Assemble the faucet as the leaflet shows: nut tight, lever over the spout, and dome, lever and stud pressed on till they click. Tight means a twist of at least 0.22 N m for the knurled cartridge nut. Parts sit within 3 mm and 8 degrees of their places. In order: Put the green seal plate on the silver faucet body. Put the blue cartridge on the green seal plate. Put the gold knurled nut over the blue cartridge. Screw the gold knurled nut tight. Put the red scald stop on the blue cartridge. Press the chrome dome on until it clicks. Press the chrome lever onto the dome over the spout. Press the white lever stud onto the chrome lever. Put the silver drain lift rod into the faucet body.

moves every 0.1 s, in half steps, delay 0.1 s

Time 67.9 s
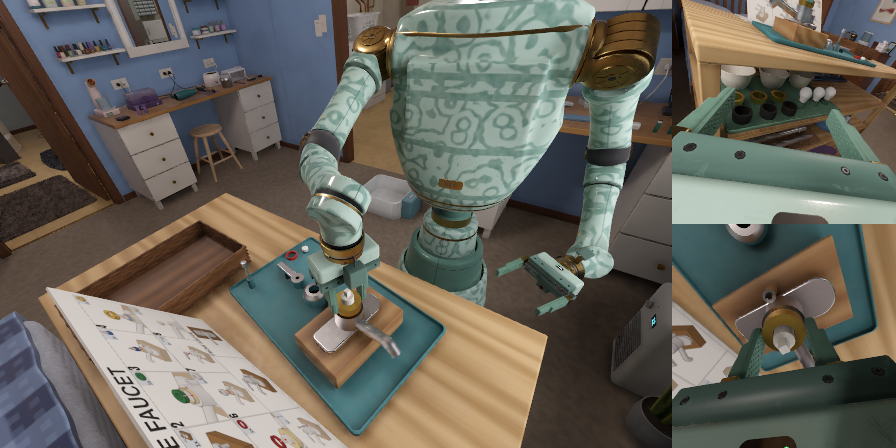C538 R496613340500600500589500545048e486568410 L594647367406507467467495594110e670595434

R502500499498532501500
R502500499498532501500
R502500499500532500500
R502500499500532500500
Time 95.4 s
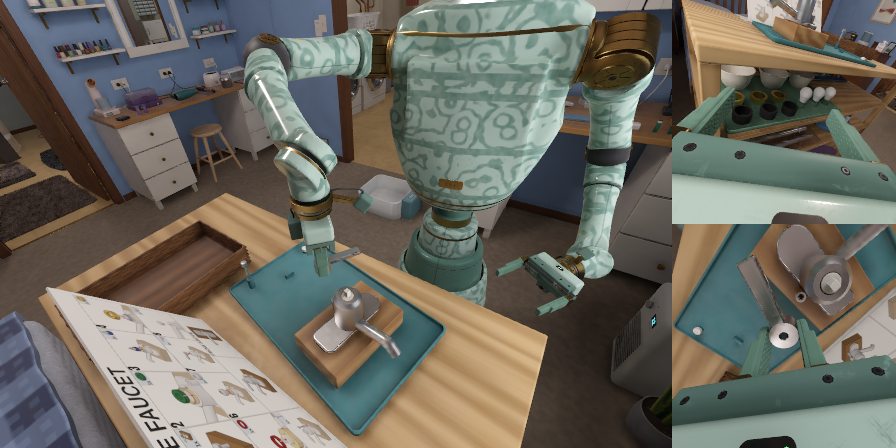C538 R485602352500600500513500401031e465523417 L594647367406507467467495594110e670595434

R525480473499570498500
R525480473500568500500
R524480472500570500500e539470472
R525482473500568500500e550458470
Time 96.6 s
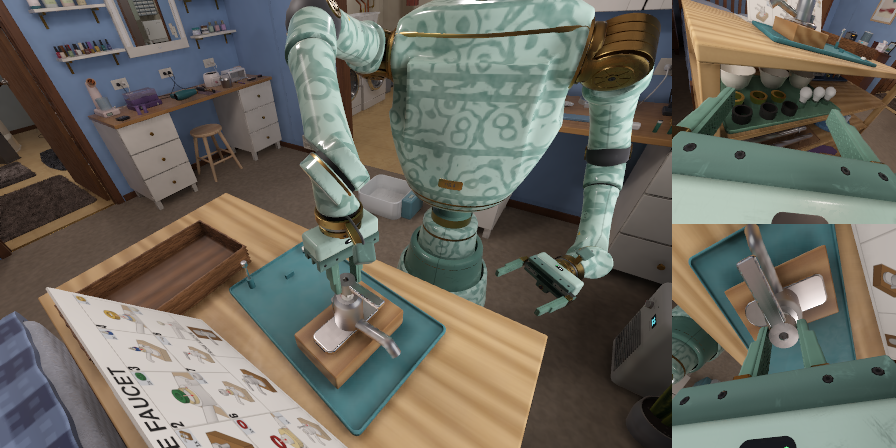C538 R496600339501600500417500444031e490508402 L594647367406507467467495594110e670595434

hold
hold
hold
R500500503
hold
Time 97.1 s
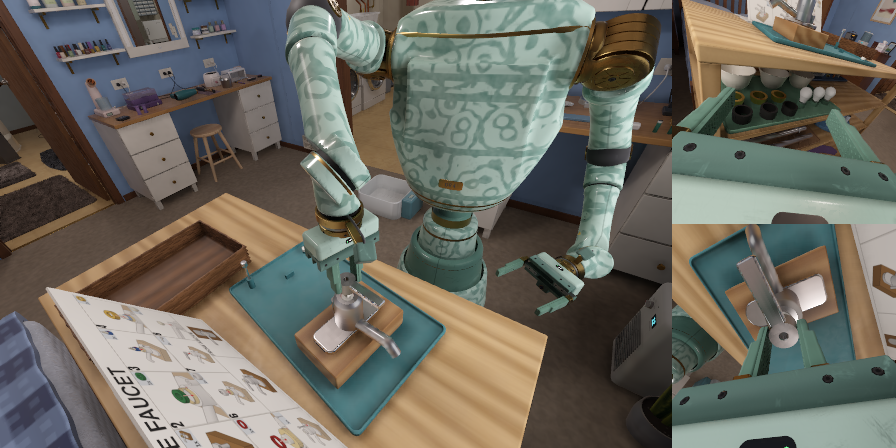C538 R496600339501600500417500444031e490508402 L594647367406507467467495594110e670595434

hold
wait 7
R500500500
hold
R500498500
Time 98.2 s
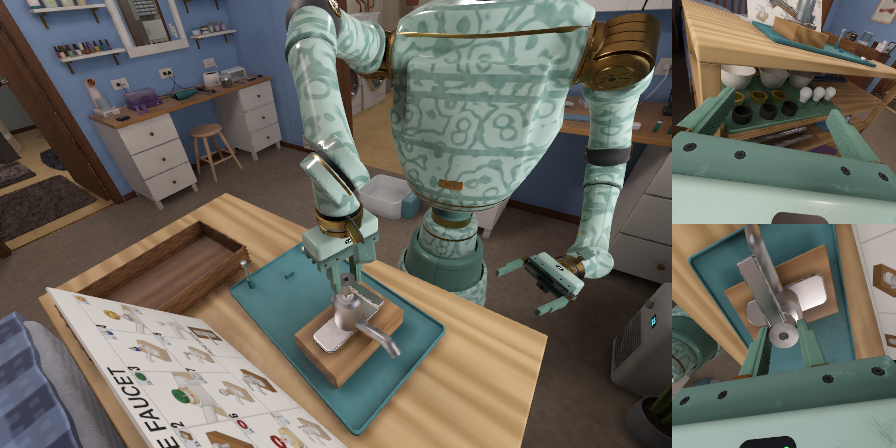C538 R496600340501600500417500444031e490508402 L594647367406507467467495594110e670595434

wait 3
R503502500502500499500
R503506500
R500506500501498502500
R498506501
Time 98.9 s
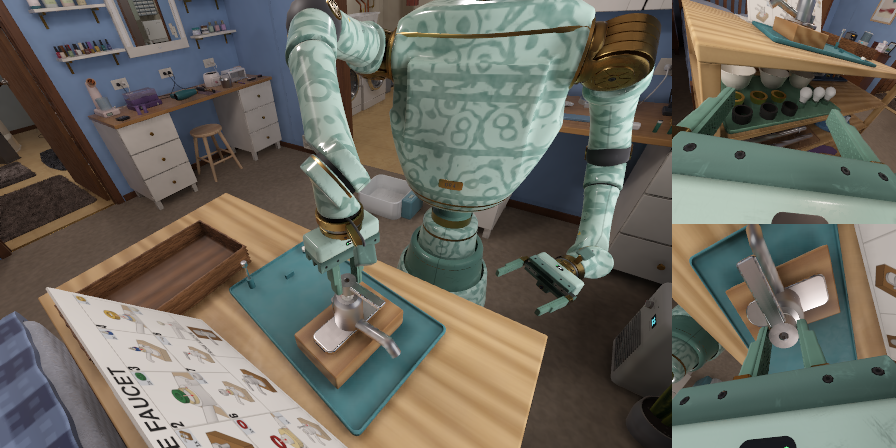C538 R496601339501600501417501444031e490509401 L594647367406507467467495594110e670595434

R501506502
R501506502
R500508500
R500498500
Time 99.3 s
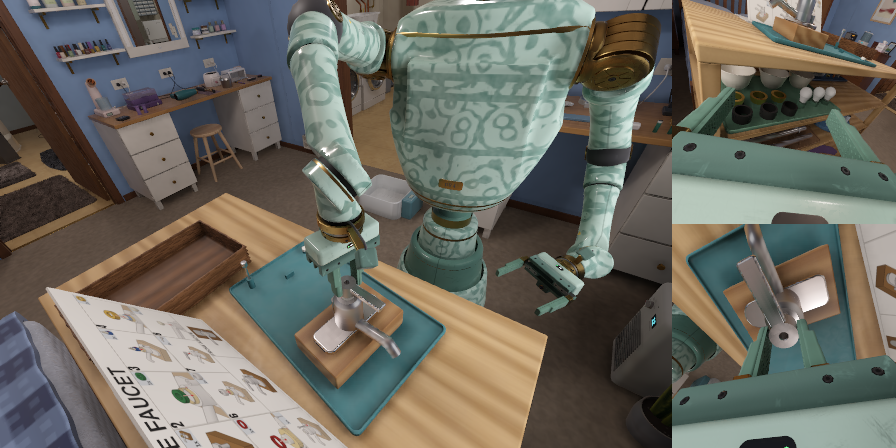C538 R496602339500600501418500443031e491510401 L594647367406507467467495594110e670595434

hold
hold
hold
hold
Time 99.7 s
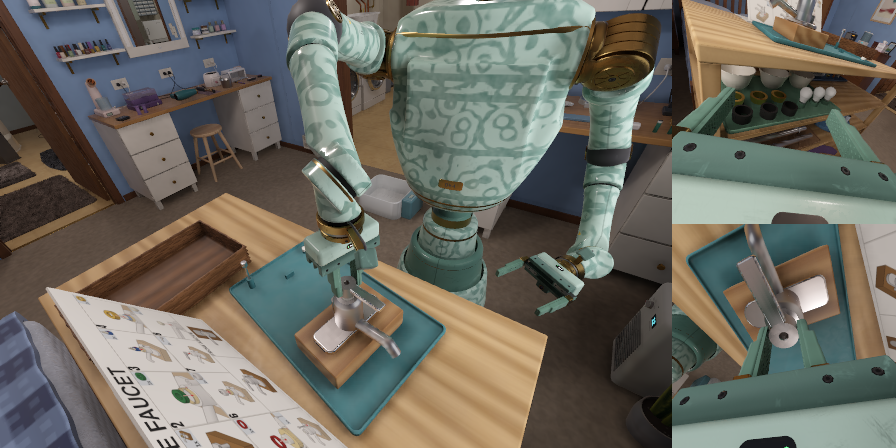C538 R496602339500600501418501443031e491510401 L594647367406507467467495594110e670595434

hold
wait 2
R501496502
R498496501499502498500
hold
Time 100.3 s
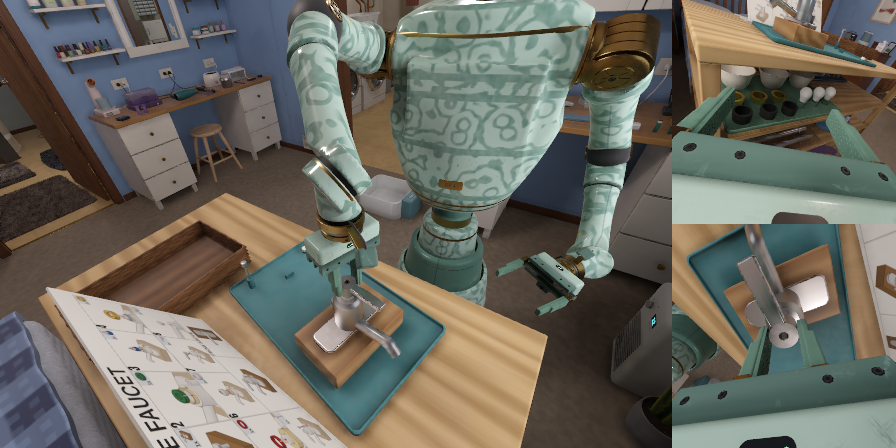C538 R496602339500600501417501444031e491510401 L594647367406507467467495594110e670595434

R498502501
R501506502
R501508502
R500498500
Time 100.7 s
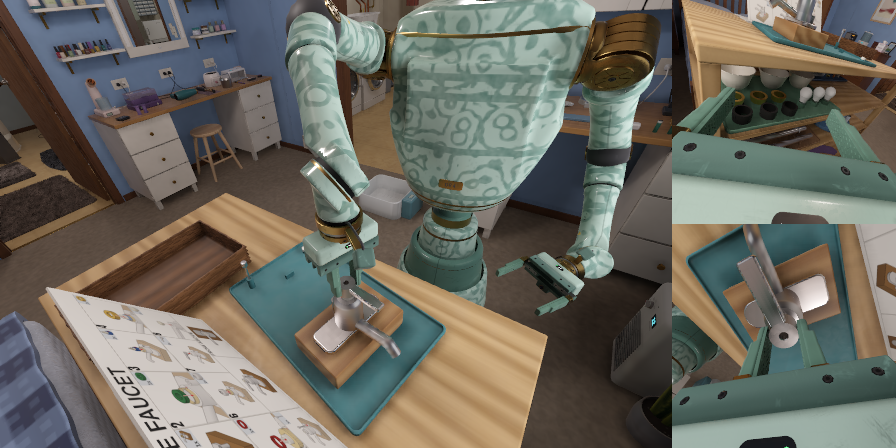C538 R496603340501600500417501444031e490510401 L594647367406507467467495594110e670595434

R500494500
hold
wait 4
R500500500
R500502500
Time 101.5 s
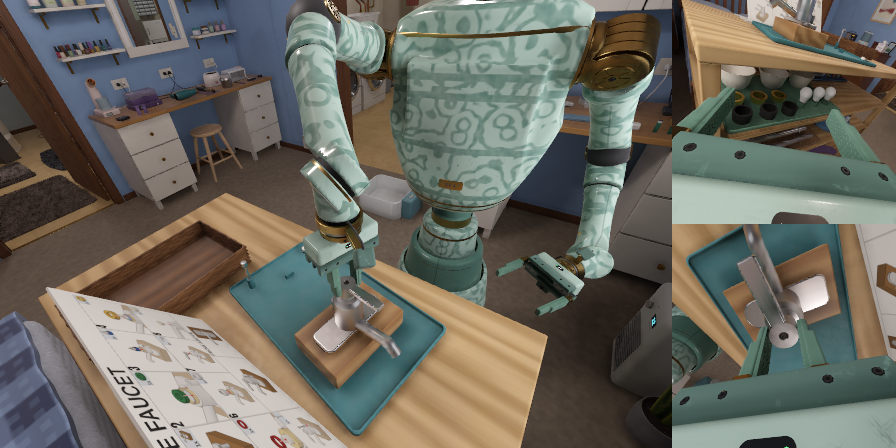C538 R496602340501600500417501444031e490510401 L594647367406507467467495594110e670595434

R500504500
R500504500
R500504500
R500504500
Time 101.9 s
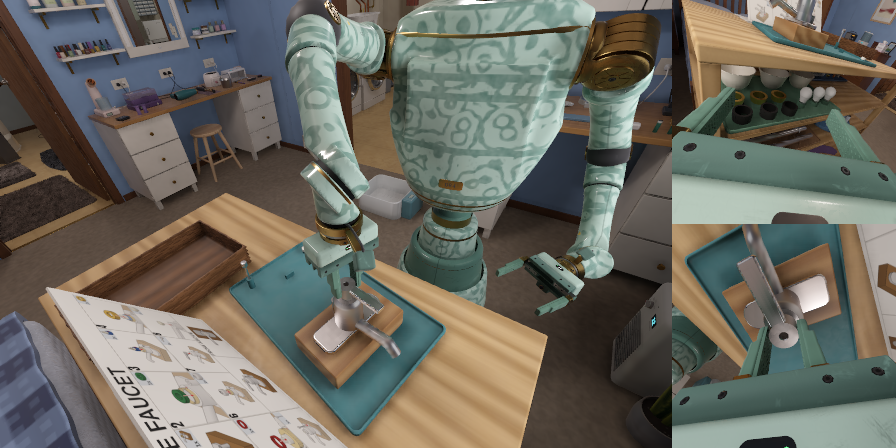C538 R496603340501600501417501444031e490511401 L594647367406507467467495594110e670595434

R500504500
R500502500
R500502500
R500504500
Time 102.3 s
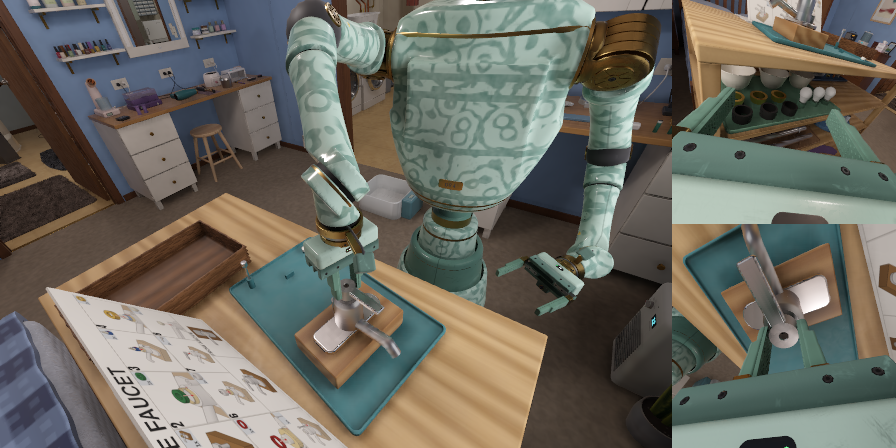C538 R496604340501600500417501444031e490511401 L594647367406507467467495594110e670595434

R500504500
R500504500
R500504500
R500504500
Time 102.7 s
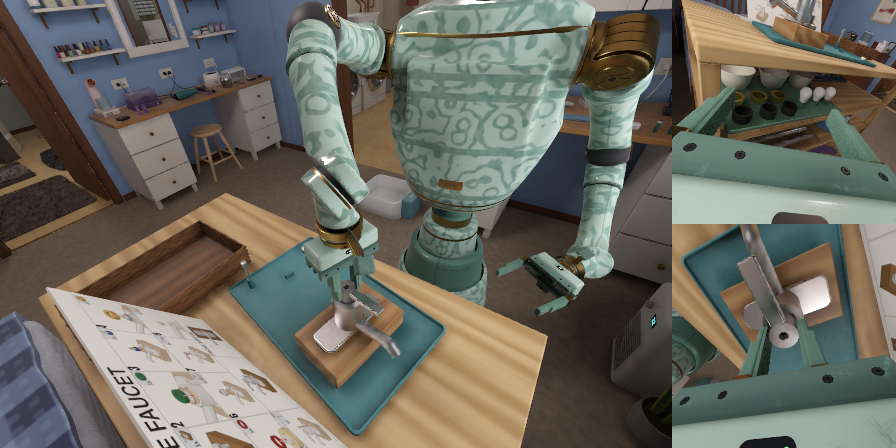C538 R496605340501600500417501444031e490512401 L594647367406507467467495594110e670595434

R500506500
hold
R500504500
R502504499
hold
R497504500
hold
R498504501
R500504503
hold
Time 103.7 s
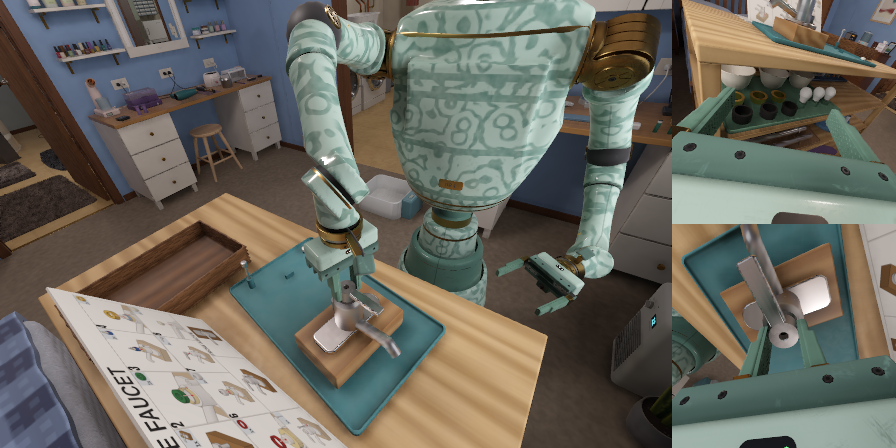C538 R496605340501600500417501444031e490512401 L594647367406507467467495594110e670595434

R501504502
hold
R503504500
hold
R504504499
R503504498
R500504497
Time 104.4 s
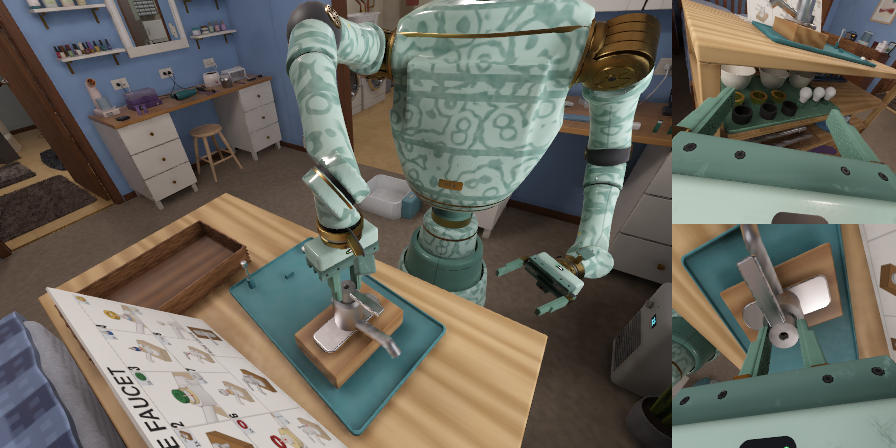C538 R496605340500600500417501444031e490512400 L594647367406507467467495594110e670595434

hold
R499504496
hold
R498504497498500501500
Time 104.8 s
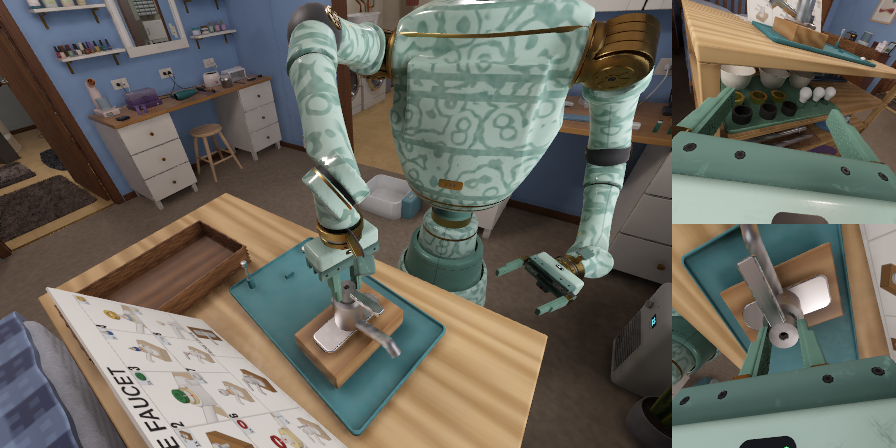C538 R496605340501600501417501444031e490513400 L594647367406507467467495594110e670595434

R495504496
R493504498
R494504499
R493504500
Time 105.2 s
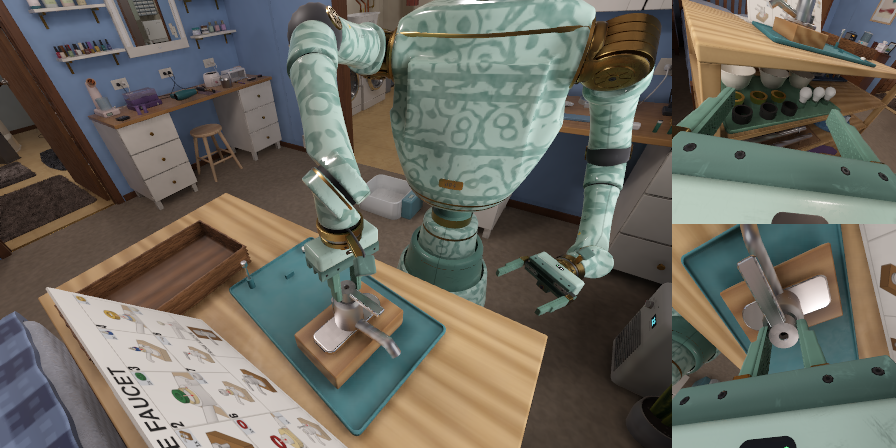C538 R496605340501600501417501444031e490513400 L594647367406507467467495594110e670595434

R491504502
R492504503
R494504505
R495504504
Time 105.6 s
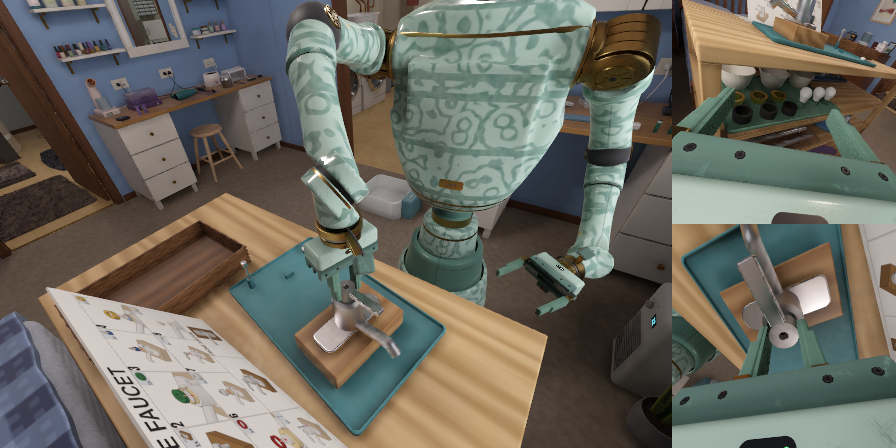C538 R496605340501600500417501444031e489512401 L594647367406507467467495594110e670595434

R496506505
R498504507500500500500
R499504506
R502506506
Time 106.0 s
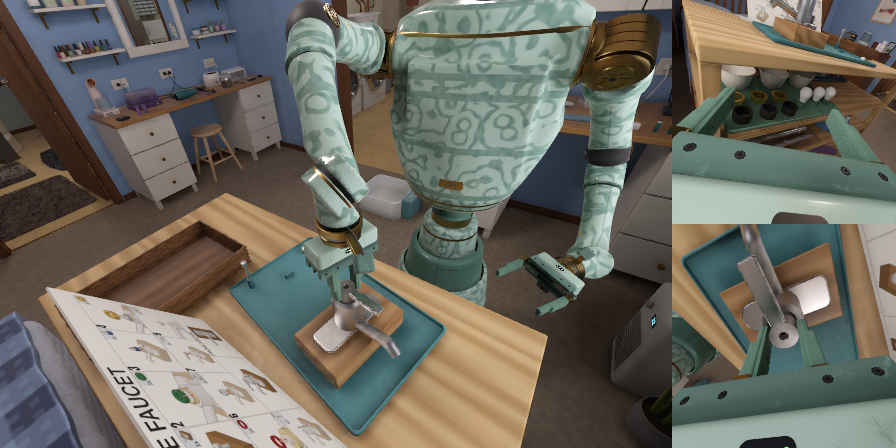C538 R496605340501600499417500444031e489511401 L594647367406507467467495594110e670595434

hold
R504504505
R504504502502498499500
R506504501
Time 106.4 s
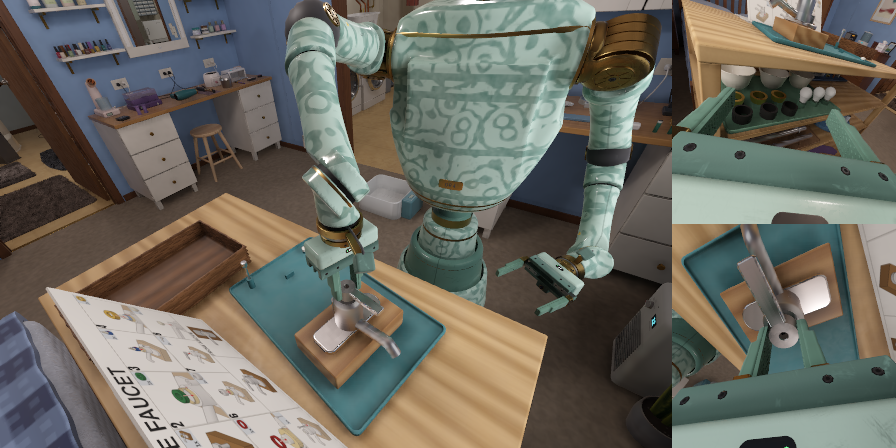C538 R496605340501600499417500444031e489511401 L594647367406507467467495594110e670595434

R507504500
R506504498
R506504495
R506504495500500500500
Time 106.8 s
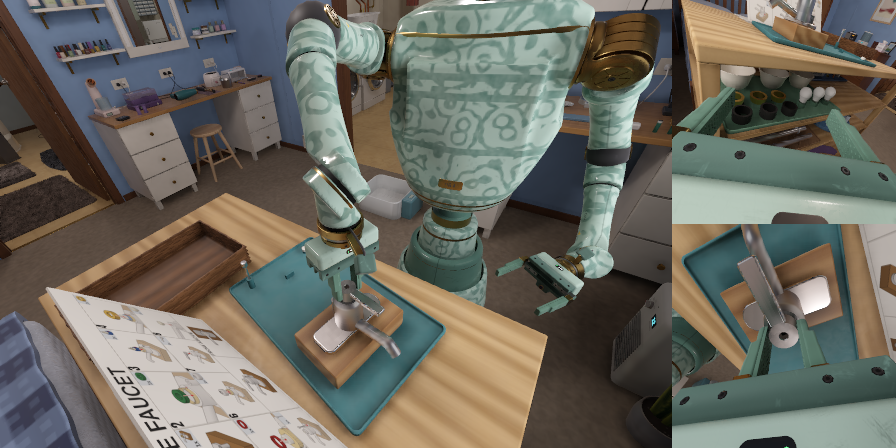C538 R496605340501600500417500444031e490512401 L594647367406507468467495594110e670595434

R505504494
hold
R502504496
R500504497
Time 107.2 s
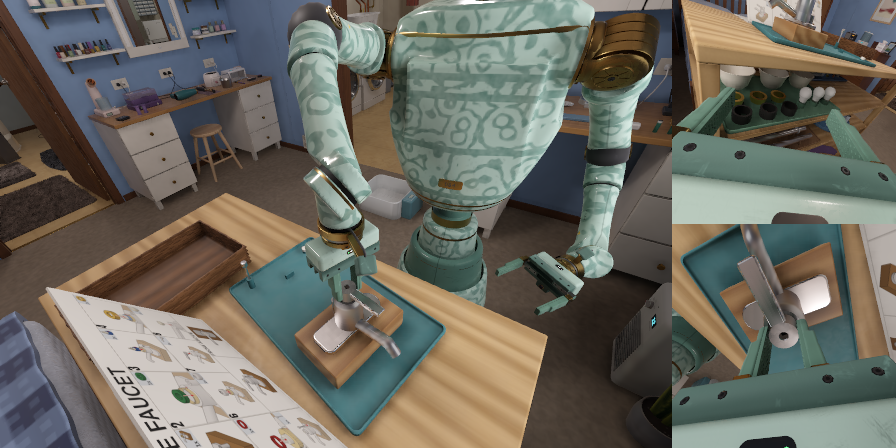C538 R496605340500600501417500444031e490512400 L594647367406507467467495594110e670595434

R500504500499502498500
R500504500
hold
hold
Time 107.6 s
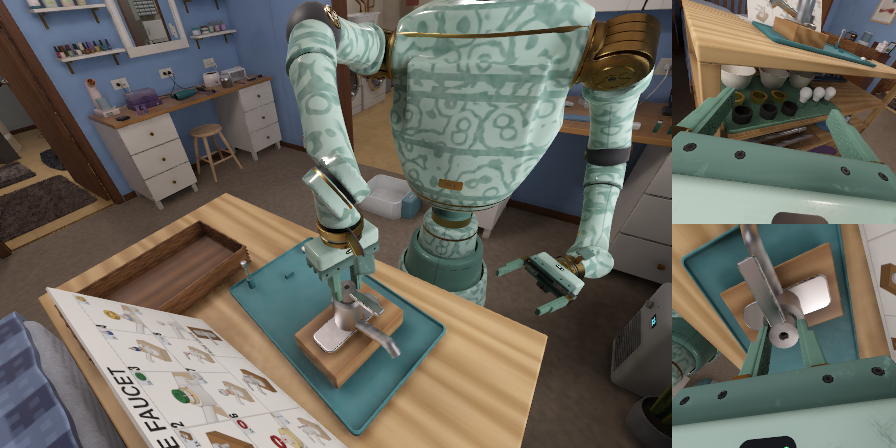C538 R496605340501600500417501445031e490512401 L594647367406507467467495594110e670595434

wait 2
R500504500
R497504500
hold
R496504501
hold
R494506502
R491504502
R490504503
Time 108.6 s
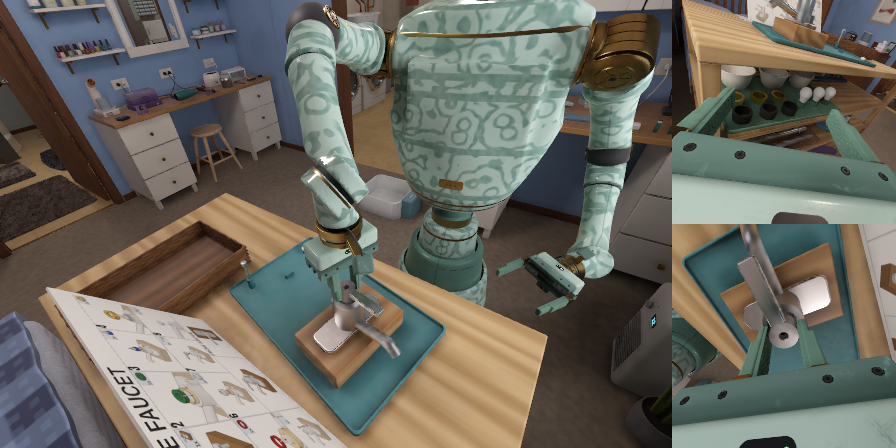C538 R496605340501600500417501445031e489512401 L594647367406507467467495594110e670595434

R489506506
R497500500500500500500
hold
hold
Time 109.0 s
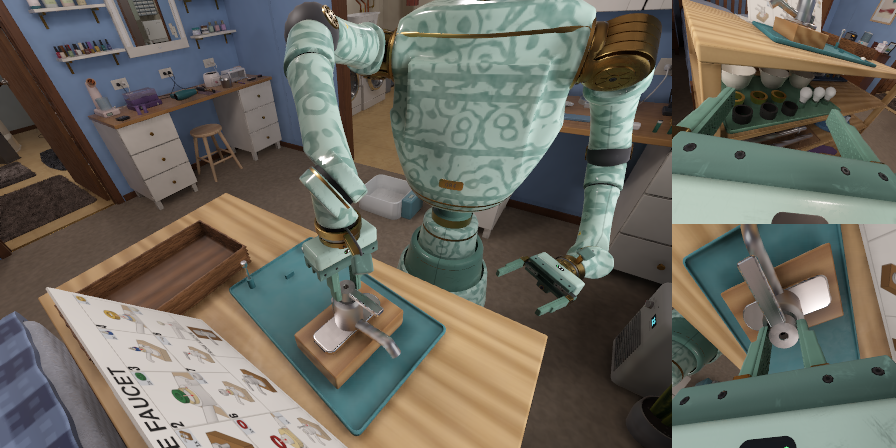C538 R496605340502600500417502445031e489512401 L594647367406507467467495594110e670595434

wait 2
R497500500500500500490
R497502500500498503500
R498504501
R498508501500498503500
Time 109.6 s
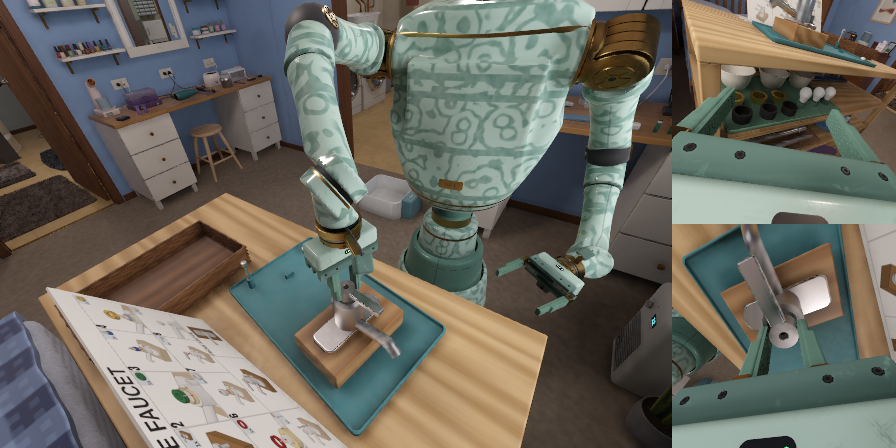C538 R496605340501600500417501444031e489512401 L594647367406507467467495594110e670595434

R498512501
R498514501501500502500
R498518501
R498522501
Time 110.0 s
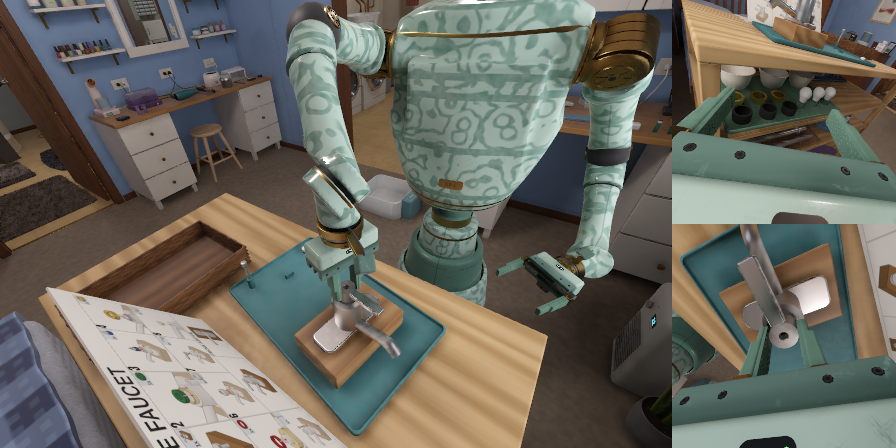C538 R496605340500600500417500444031e489512401 L594647367406507467467495594110e670595434

R499500498500500500500
hold
hold
hold
